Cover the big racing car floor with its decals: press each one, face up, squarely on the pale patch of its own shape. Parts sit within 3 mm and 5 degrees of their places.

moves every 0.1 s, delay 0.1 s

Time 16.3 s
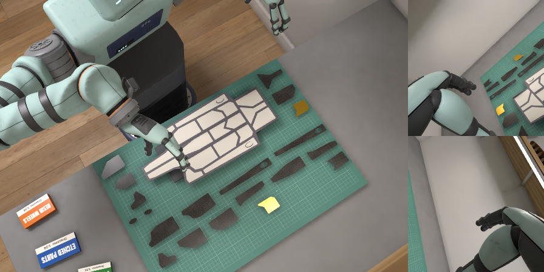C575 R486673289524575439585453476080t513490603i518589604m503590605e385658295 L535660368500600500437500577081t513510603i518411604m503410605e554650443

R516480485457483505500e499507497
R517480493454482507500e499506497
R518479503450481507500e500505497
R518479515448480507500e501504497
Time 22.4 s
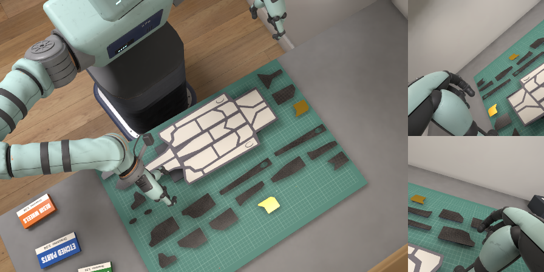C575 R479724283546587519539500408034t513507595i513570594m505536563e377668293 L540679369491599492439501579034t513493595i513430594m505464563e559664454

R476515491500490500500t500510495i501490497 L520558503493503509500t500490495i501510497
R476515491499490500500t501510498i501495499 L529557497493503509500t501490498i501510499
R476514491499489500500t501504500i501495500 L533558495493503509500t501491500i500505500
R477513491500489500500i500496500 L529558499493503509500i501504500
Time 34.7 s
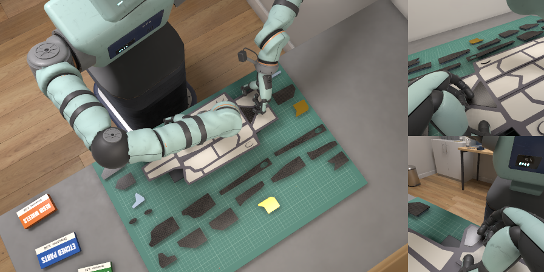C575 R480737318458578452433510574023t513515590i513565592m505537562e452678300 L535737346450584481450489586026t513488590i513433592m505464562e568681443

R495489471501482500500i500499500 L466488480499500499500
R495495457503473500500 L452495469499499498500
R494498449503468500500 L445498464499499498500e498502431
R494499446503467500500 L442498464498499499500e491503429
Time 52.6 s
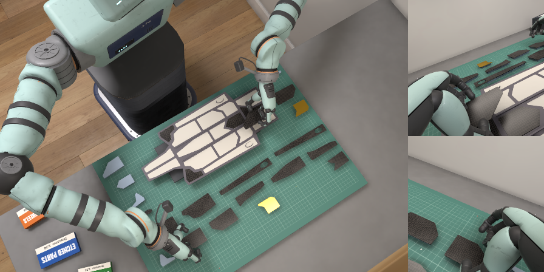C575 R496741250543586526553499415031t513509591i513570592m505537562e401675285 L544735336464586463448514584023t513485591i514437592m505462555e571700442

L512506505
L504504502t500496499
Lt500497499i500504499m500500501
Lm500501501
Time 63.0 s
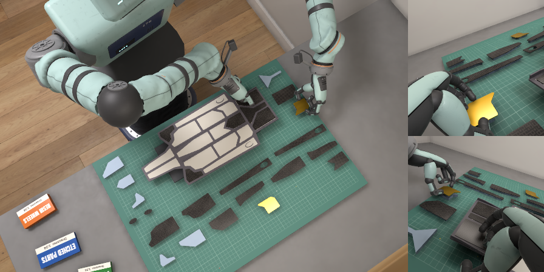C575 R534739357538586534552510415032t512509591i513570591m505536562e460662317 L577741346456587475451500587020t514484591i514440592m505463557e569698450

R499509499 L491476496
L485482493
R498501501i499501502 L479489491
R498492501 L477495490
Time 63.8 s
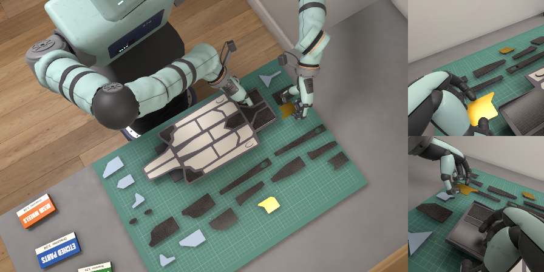C575 R532735352538586534553510415031t512509591i513570592m505536562e455659313 L562734339457587475451500587020t514484591i514440592m505463555e570696445

R477496444498499499500 L477499489500499500500
R474498438498499499500 L477499489
R473499438498499499500e453503469 L477498490
R474499438498499499500e453503475 L477498490
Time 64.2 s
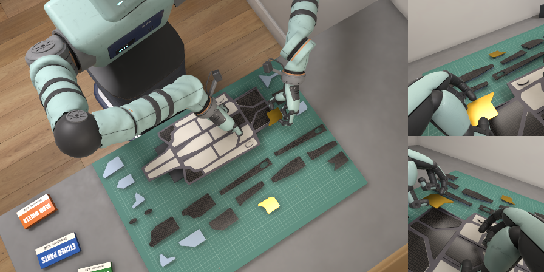C575 R522734326539586532554507416031t512509591i513570592m505536562e436660298 L552734334457587475450500586020t514484591i514440592m505463555e571697439

R474498439498499499500 L476498490
R474499438497499499500 L477499490500499500500
R474499438497499499500 L477499490
R474499438498498499500 L477498490
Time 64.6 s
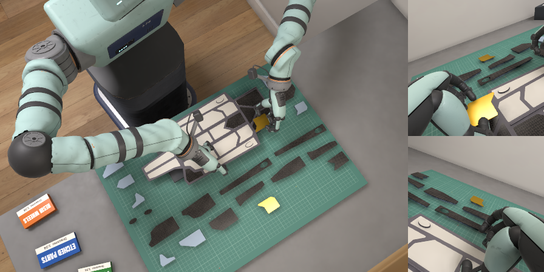C575 R511734298540587530556503417031t512509591i513570592m505536562e415663290 L542734329457587475449500586020t514484591i514440592m505463555e572699432

R475499440498499499500e471504496 L478498491
R478503447498499499500e481503498 L481501492500499500500
R482509458498499499500e489506497 L485504494
R488515473 L490506496
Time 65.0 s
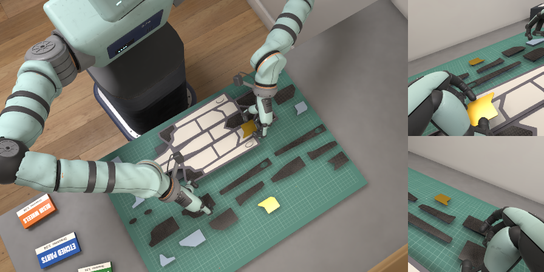C575 R501736275541586529558500419031t512509591i513570592m505536562e404665289 L534735325457587474448500585020t514484591i514440592m505463555e571701425

R494516487 L494507498
R498510496
L499500502
hold
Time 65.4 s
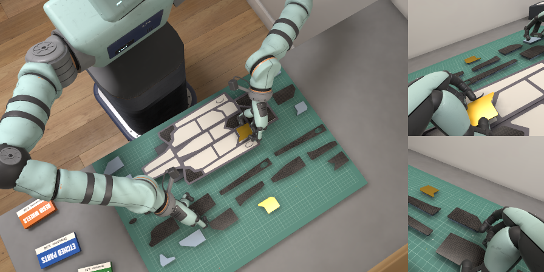C575 R500741271541587529558500418031t512509591i513570592m505536562e404668287 L533738325457587474448500585020t514484591i514440592m505463555e571702424

hold
hold
L500499500
R500499502
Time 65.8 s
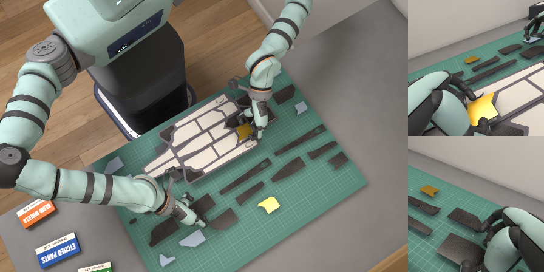C575 R500741271541587529558500418031t512509591i513570592m505536562e404668287 L533738325457587474448500585020t514484591i514440592m505463555e571702424

R501499502
hold
hold
hold
R499507502 L500502501499499500500
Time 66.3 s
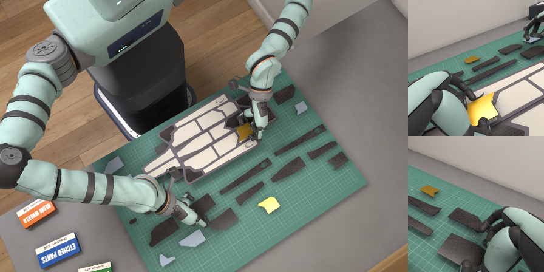C575 R501742271541587529558500418031t512509591i513570592m505536562e404668287 L533738325457587474448500585020t514484591i514440592m505463555e571702424

R499514502 L501504500499498500500
R499512501 L500505500499498500500
R499506501 L500504500
R499501501 L499501501
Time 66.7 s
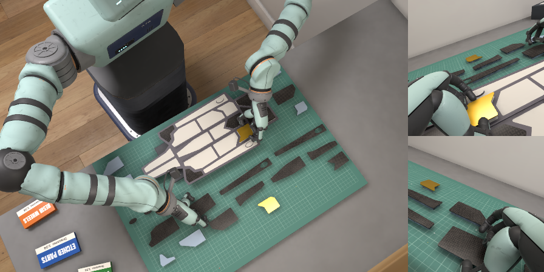C575 R500746271541587529558500418031t512509591i513570592m505536562e404672286 L533740324458586472446501584020t514484591i514440592m505463555e571704424

hold
hold
hold
R500499501t500503500i500497500 Lt499498499i501505498m500500499
Rt501505500i501495500 Lt500499500i500502500
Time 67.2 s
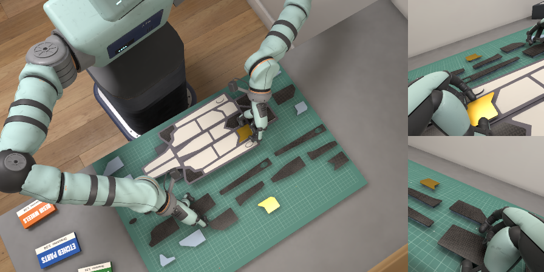C575 R500747271541587529558500418031t512509591i513570592m505536562e404672285 L533740324458586472446501584020t514484591i514440592m505463555e571704424

Lt500501500i500499500m500500501
Rt501505500i501495500 Lt500502500i500498500m500500501
Ri500495500 Lt500503500i500497500
Rt500503500i500495500 Lt498506500i499493500m500500503
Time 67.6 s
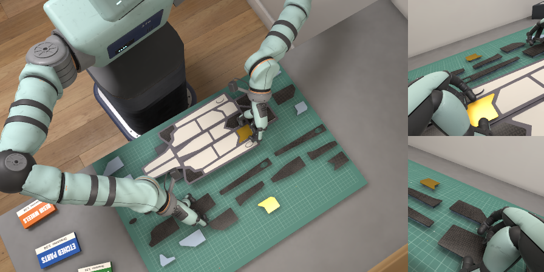C575 R500747271541587529558500418023t513514591i514564592m505536562e404672285 L533740324458586472446501584021t514485591i514439592m505463555e571704424

Rt500500499i500499499 Lt499503499i499494499m500500505
Rt500502499i501497498m500500498 Lm500500505
Rm500500497 Lm500500504
Rt500504499i500496499
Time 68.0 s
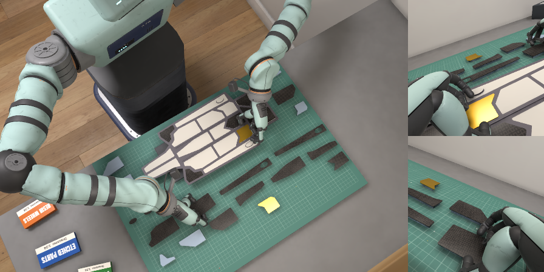C575 R501747271541587529558500418023t513514591i514563591m505536561e404672285 L533740324458586472446501584028t513489591i513433591m505463560e571704424

Rm500500497 L498497503501500500500
R499496501 L492493512505500503500m500500501
R499493501i501495499m500500497 L486490520509500506500e501483503
R499486502 L490496515507500504500
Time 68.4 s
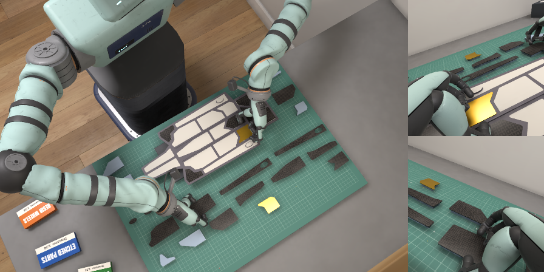C575 R500746271541587529558500418023t513514591i513563592m505536557e404672286 L531739328455586476446495584028t513489590i513432591m505463562e571700425

R499479502 L496504506
R500475505m500501498 L499508502
R500475509500501500500 L500508501
R500482515e496496502 L499505501
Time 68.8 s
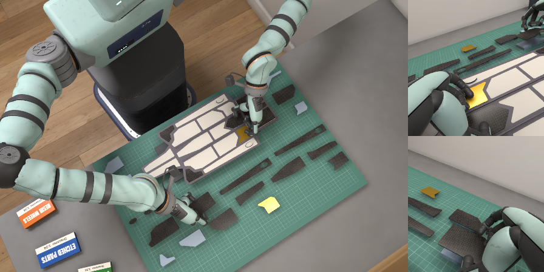C575 R501737273541587528558500418023t513514591i514563592m505537555e403665288 L529740330453586480446490584028t513489590i514433590m505463562e571701426

R500491520500501500500 L499502501
R501496521500501500500 L499493501
R501497521500501500500 L500484499i498500502
R500498522500501500500 L503481490i499500501
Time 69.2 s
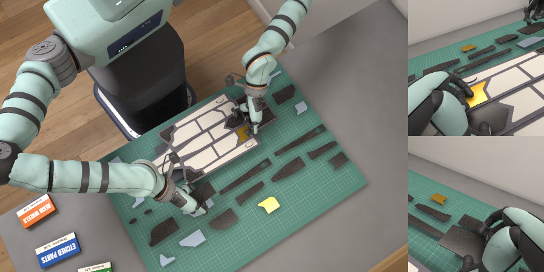C575 R501734280541587528556500417023t513514591i514563592m505537554e401665288 L529739330453586480446490584028t513489590i513432591m505463562e571699425

R500498523 L507484478499500500500
R500499522500501500500 L513491461498500499500
R501499521 L519497446497501498500
R501500521501501500500 L521499439497501498500
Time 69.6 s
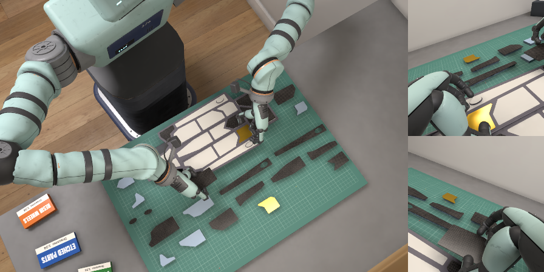C575 R501734290542587527554499416023t513514591i514563592m505537554e403665288 L534734317453586479447491584028t513489590i513432592m505463562e569701413

R500499522 L522498439497500497500
R499498522500501500500 L522498439496500497500
R500498522 L521499440496500497500
R500501520500501500500 L518504448496500498500
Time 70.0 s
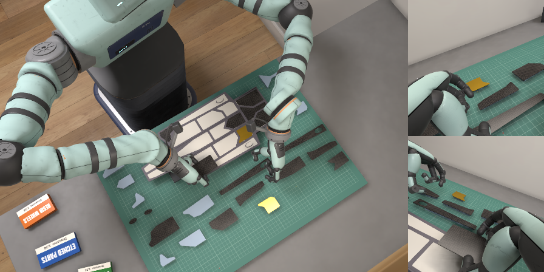C575 R501734299542587526553500415023t513514591i514563592m505537554e406665289 L544734290455586477448496586028t513489590i513432592m505463562e560704391

R500504515 L515509458497500498500
R500507510 L510515474
R500507506 L504517488498499498500
R500504504 L501511496
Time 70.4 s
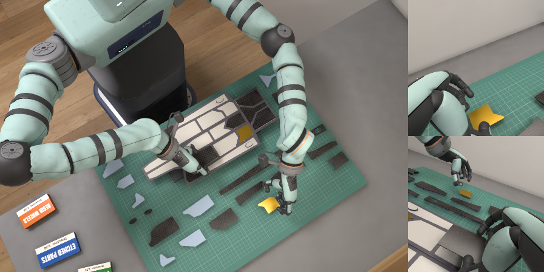C575 R502737304543587526553500415023t513514591i514563592m505537554e409666288 L549739274456587476449498586028t513489590i513432592m505463562e551708379

hold
hold
hold
hold
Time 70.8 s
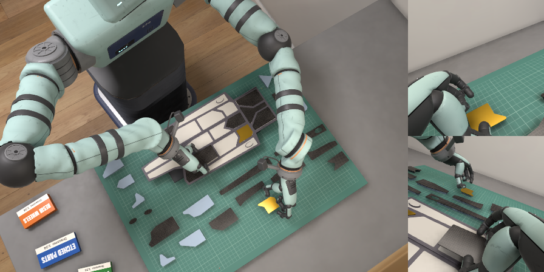C575 R502738305543587526553500415023t513514591i514563592m505537554e409667288 L550741273457587474448500586028t513489590i513432592m505463562e550708379

hold
L500498502
hold
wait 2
R499502501500501499500 L499507502
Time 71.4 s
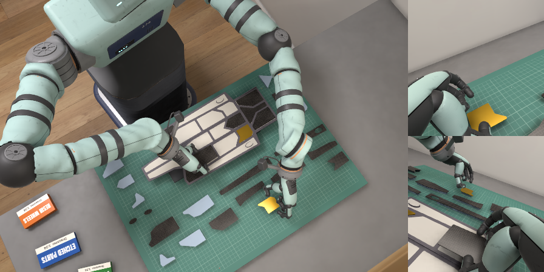C575 R502738305543587526553500415023t513514591i514563592m505537554e409667288 L550741273457587474448500586028t513489590i513432592m505463562e551708379

R499505501 L499514502
R500505501 L499512502
R500503501 L499506502
R500501501
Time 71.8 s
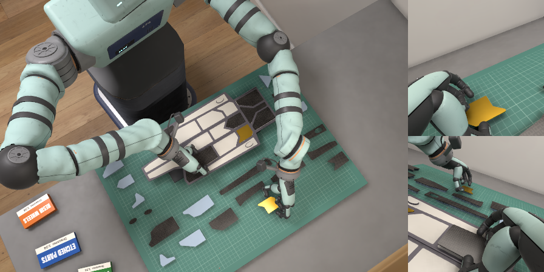C575 R502740305543586526552500414023t513514591i514563592m505537554e410669287 L550747273457587474448500586028t513489590i513432592m505463562e550711379

hold
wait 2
Rt500502499i500497499 Lt501495500i501505500
Rt501500500i500499500 Lt502490500
Rt500499500i500501500 Li501505500
